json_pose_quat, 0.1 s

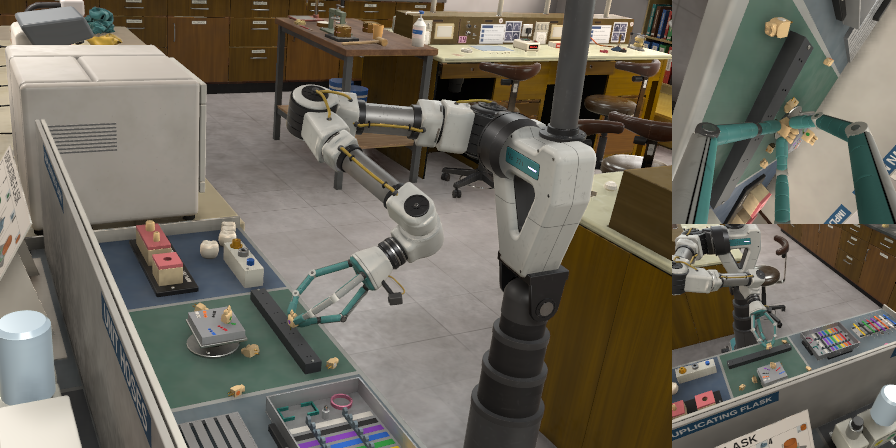R 523 18 54, 85 7 -51, 51 3 86, 16, tips 0 -11 197, 14 6 198, -15 6 199. Base. Camera 925 1221 784, -33 -86 -39, -94 33 8
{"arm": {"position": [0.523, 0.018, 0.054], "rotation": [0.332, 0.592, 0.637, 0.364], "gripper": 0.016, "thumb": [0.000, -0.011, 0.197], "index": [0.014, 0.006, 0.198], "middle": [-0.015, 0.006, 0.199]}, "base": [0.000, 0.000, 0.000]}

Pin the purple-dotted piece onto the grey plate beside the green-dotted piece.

{"arm": {"position": [0.523, 0.018, 0.050], "rotation": [0.334, 0.592, 0.638, 0.362], "gripper": 0.001, "thumb": [0.000, -0.009, 0.196], "index": [0.005, 0.003, 0.195], "middle": [-0.004, 0.002, 0.195]}}
